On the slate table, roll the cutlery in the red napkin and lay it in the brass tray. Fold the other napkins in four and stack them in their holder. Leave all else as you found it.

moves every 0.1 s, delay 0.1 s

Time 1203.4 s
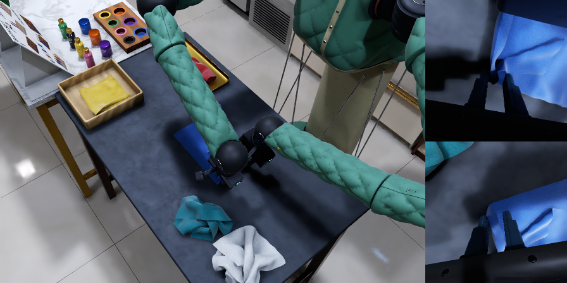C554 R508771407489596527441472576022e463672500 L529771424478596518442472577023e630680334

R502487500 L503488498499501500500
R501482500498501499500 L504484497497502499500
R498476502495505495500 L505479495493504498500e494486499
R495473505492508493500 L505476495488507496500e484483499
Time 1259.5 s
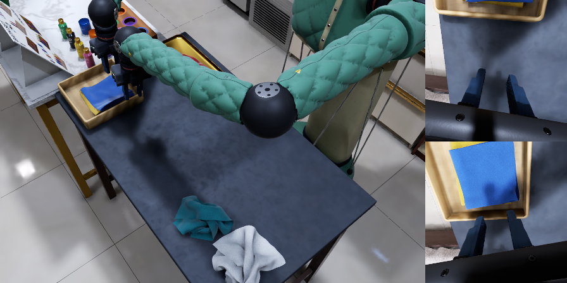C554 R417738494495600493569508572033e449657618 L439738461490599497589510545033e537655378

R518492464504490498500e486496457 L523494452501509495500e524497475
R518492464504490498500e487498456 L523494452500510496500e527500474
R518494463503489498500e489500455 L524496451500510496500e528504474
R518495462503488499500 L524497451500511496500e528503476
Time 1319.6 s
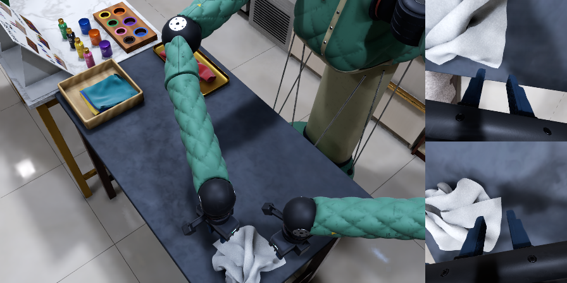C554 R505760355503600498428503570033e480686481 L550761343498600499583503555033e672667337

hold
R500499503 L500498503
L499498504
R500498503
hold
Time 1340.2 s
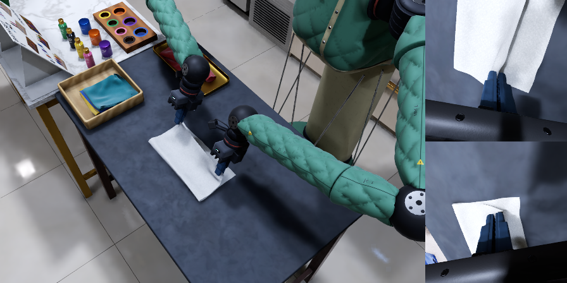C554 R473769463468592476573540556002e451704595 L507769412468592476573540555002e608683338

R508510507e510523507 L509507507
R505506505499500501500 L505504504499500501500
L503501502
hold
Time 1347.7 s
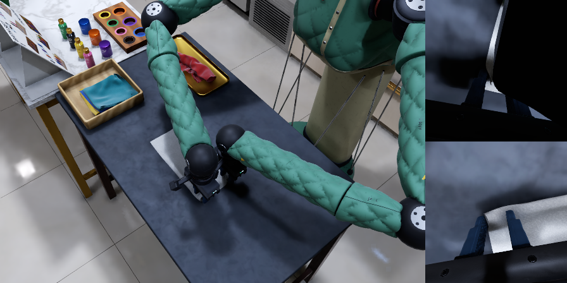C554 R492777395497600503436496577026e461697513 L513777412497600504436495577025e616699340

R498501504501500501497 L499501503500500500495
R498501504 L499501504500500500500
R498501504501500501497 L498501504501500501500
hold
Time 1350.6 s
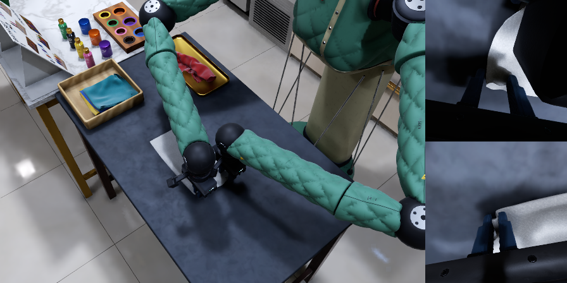C554 R490777398496600505436494577009e459695515 L512775412497600504436495577034e616697340

L501498501
R500498502 L502498499499500499500
L502499499
hold
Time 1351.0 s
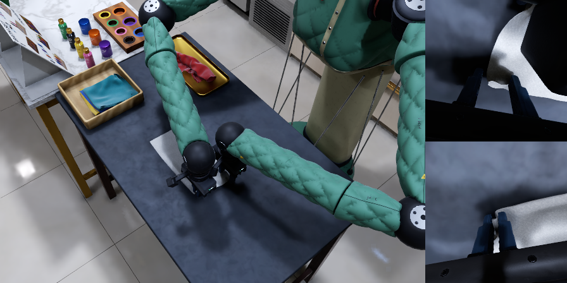C554 R490776398496600505436493577009e459695515 L513775412498600502436497577040e615697340

L501499501
R501497501
hold
R500498501
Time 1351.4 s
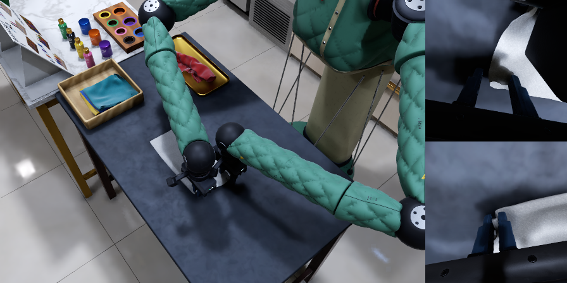C554 R490776398496600505436493577009e459695515 L513775411498600502436497577040e616697340

hold
hold
R502498499500500500510
R504498498500500500515
R504497497499500499500
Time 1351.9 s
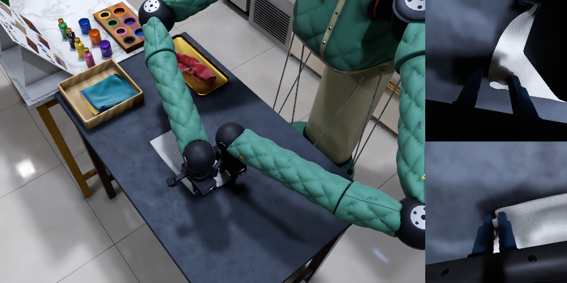C554 R490776397496600505436493576023e459695514 L513775411498600502436497577040e616697340

R504497497499500499507
R505496496499500499500
R506495495498500499506
R504496495
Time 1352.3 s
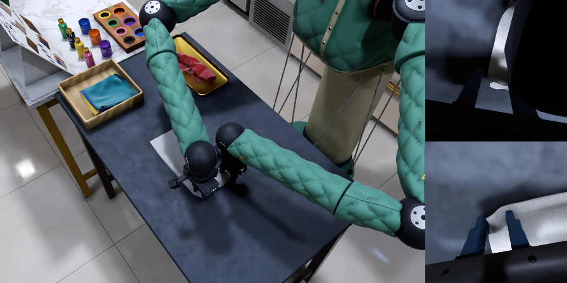C554 R492775395497600503436496577036e460695513 L513775411498600502436497577040e616697340

R503497497499500499500
hold
R502498500
hold
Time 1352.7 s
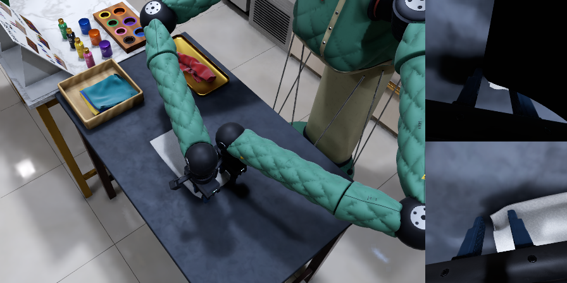C554 R493775394498600503436497577036e460696513 L513775411498600502436497577040e616697340

R501498501500500500503
hold
hold
hold
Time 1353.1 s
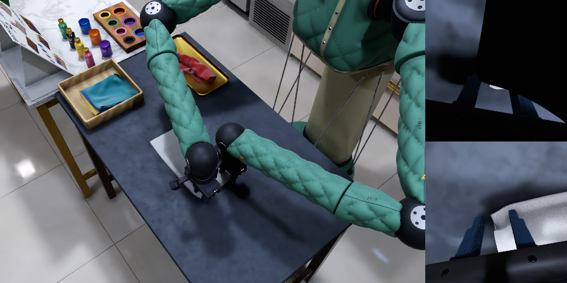C554 R493775394498600503436497577039e461696512 L513775411498600502436497577040e616697340

hold
R500501500500500500497 L501500501
R500504499500500500496 L501502500
R501505500 L501504500
R501504501 L501504501
R500502502 L501502502
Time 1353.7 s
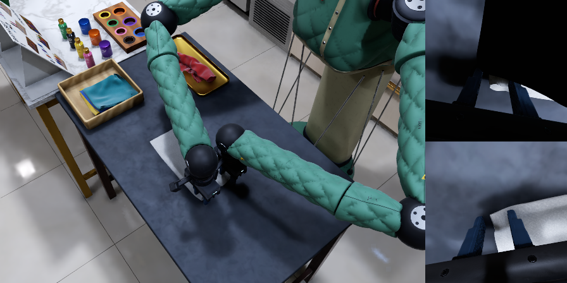C554 R493777393498600503436497577035e461697512 L513777411498600502436497577040e616698340

R500501502500500500497 L500501502500500500497
hold
R500501502500500500497 L499501503500500500494
R499501503 L499501503
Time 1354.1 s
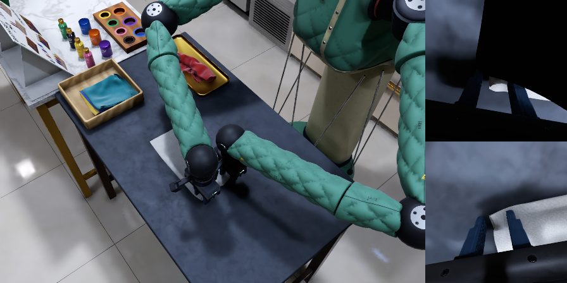C554 R493777393498600503436496577029e461697512 L513777411498600502436497577034e616698340

R499501503500500500497 L499501503500500500496
R499501503 L499501503
R499501503 L499501503500500500494
R499501504500500501496 L499501504
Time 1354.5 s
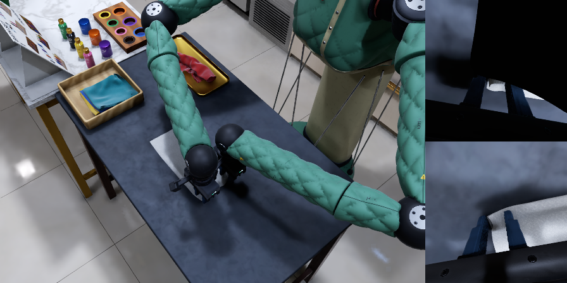C554 R493777394498600503436496577026e461696512 L512777412498600503436496577024e615698340

R499501504500500501490 L499501504500500500497
R499501503500500500497
L500501502500499500497
R499501503501500500500 L500501503
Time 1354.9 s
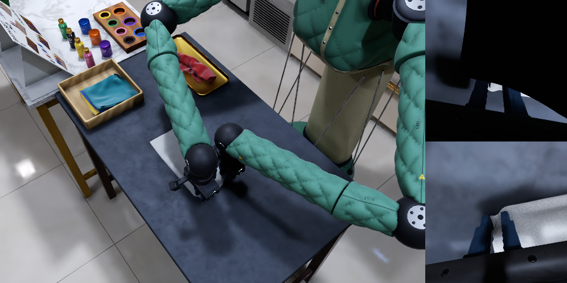C554 R492777395497600503436496577018e461696513 L512776413498600503436496577019e615699340

R499501503501500501496 L500501503500500500497
L499501503
R499501503
hold
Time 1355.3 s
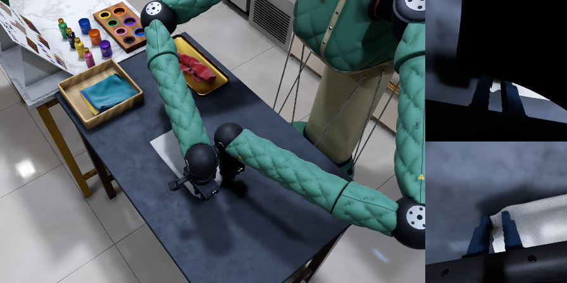C554 R492777395497600504436494577015e461696512 L511776413497600503436496577016e614699340

hold
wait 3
R500501502500500500497 L500501502500500500497
R500501503500500500504 L500501503501500501492
R499501503 L500501503501500501504
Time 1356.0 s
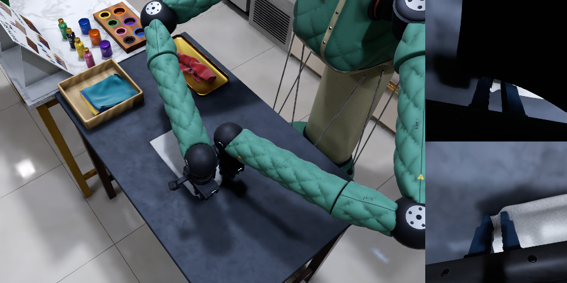C554 R491777395497600505436494577014e461696513 L511776414497600504436495577016e614699341

R499501503500500500507 L500501502500500500497
R499501503 L500501503
R499501503500500500490 L499501503500500500495
R499501503 L499501503
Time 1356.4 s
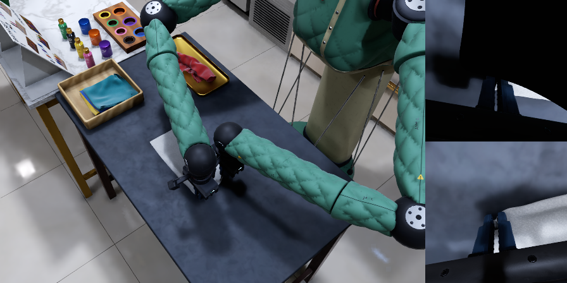C554 R491776396497600505436494577002e460696513 L511776414497600504436495577002e614699341

R499500503 L500501503
R498500503 L500500503
L500500503
R499499502 L500500503
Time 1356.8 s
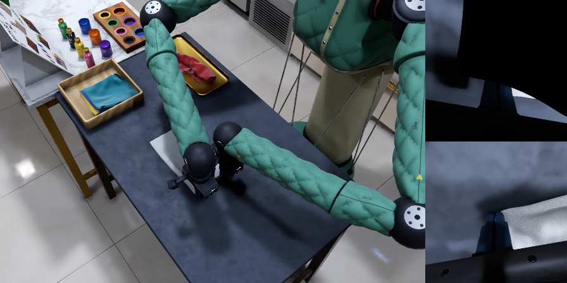C554 R491776396497600505436494577002e460696513 L510776415496600504436495577002e613699341

L501499503
hold
R499498501 L501499502
hold
hold
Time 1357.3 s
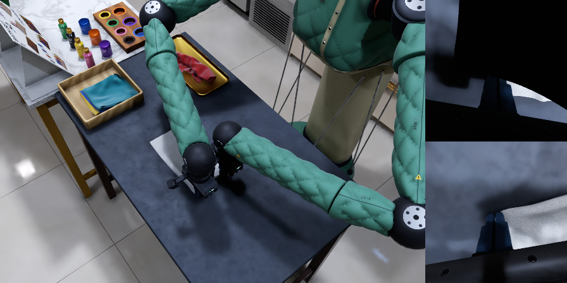C554 R491776396497600505436494577002e460696514 L510776415496600504436495577002e613700341

hold
L502497501500500500512
L503496499500500500520
L503495498500500499500
L504495497499500499511e499495499
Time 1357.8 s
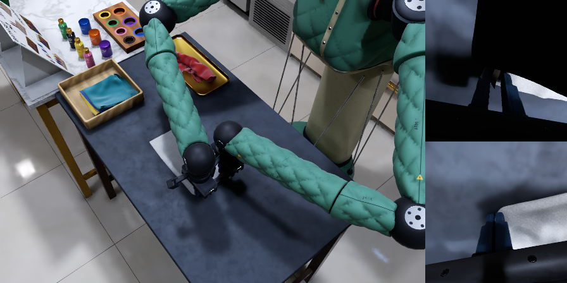C554 R490776396497600505436494577002e460695514 L511775414497600504436495577022e614699340

L504496497499500499500
R501499502 L504496497499500499510
R501499502 L505497497
L506498498500500500506
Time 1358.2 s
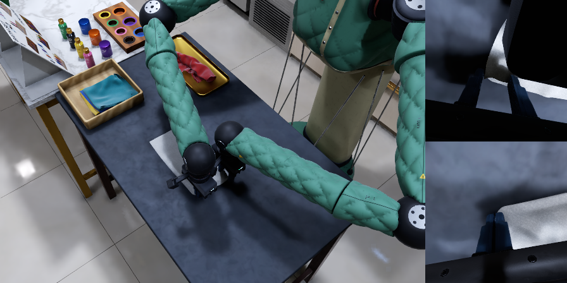C554 R490776397497600505436494577002e460695514 L513774412498600503436496577038e615697340

L505499499
L504499499499500500500
hold
hold
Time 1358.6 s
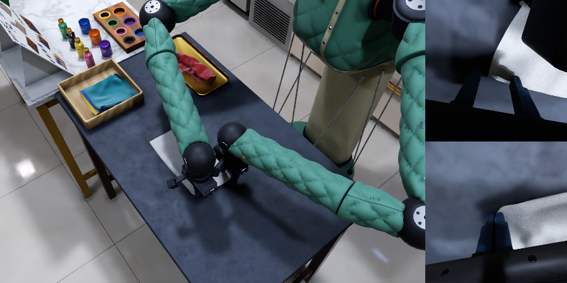C554 R490776397497600505436494577002e460695514 L514774412498600503436497577044e617697339

hold
R501497500500500501512
R502496499500500500522
R504495498499500500500
R504494497499500500509
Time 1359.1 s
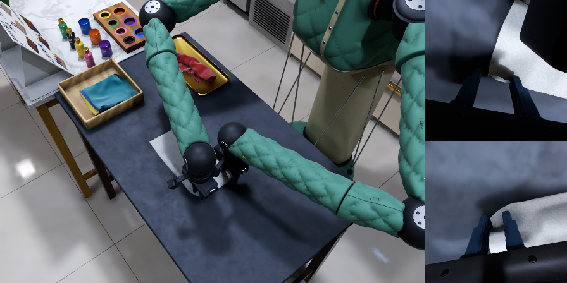C554 R491775396496600505436494577024e460695513 L514774411498600503436497577044e617697339

R504494498499500500500
R503495499499500499510
R503496498
R504497497499500499500
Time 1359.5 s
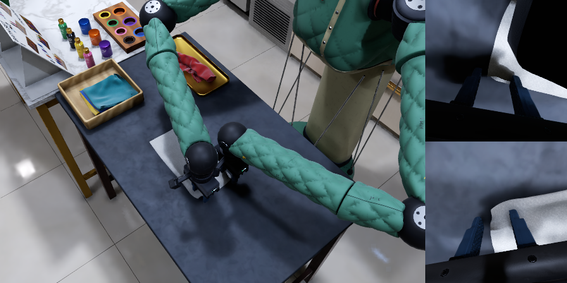C554 R492774395497600504436495577040e460695512 L514774412498600503436497577044e617697339

R503497498
R502498500
hold
R501499501
hold
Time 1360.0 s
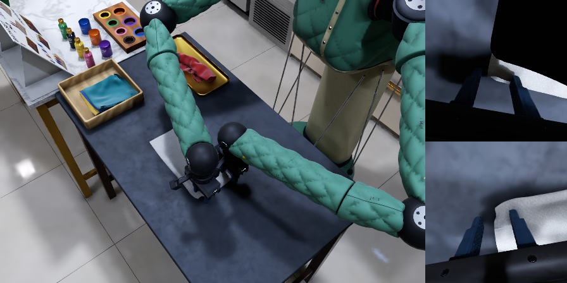C554 R493774394498600503436496577040e461695512 L514774412498600503436497577044e617697339

hold
R496500502500502500497 L497498498500501500500
R493501502500503500495 L494499495500503500497
R494503502 L495501496
R498505502 L498504499
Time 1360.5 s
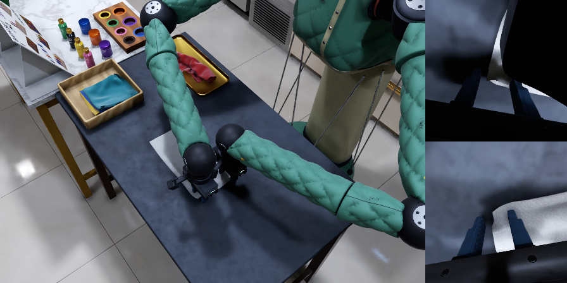C554 R491775394498600503438496578035e461695512 L512775410498600503438497579041e616697339

R499505502 L500505501
R500504502 L500504502
R500503502 L501503502
R501503502 L501503502
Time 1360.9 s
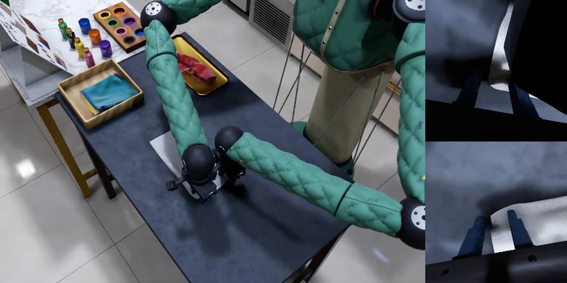C554 R491777394498600503438496578035e461696513 L512777410498600503438497579041e616697340

L500503502
R501503502500500500496 L500503502500500500494
R500503503 L499503503501500500500
R500503503501500500494 L499503504501500500490
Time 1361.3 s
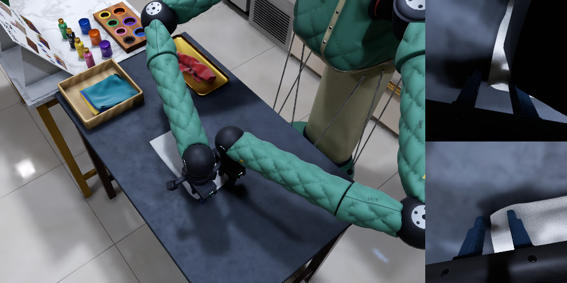C554 R491777394498600502438497578032e461696513 L512777410498600503438496579036e616698340

R499502503 L498503504
R499502503501500500495 L498503504500500501494
R499503504 L498503505
R499503504500500501497
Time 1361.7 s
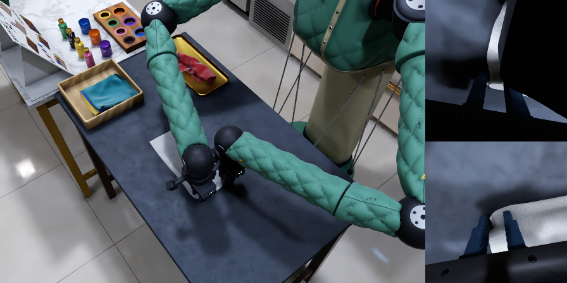C554 R490777394498600504438496578024e461696513 L511777411497600503438495579026e616698340

L500503504501500500497
R499502504501500500497 L499503504501500500494
R498503504
R499503504501500500497 L499503503500500500497
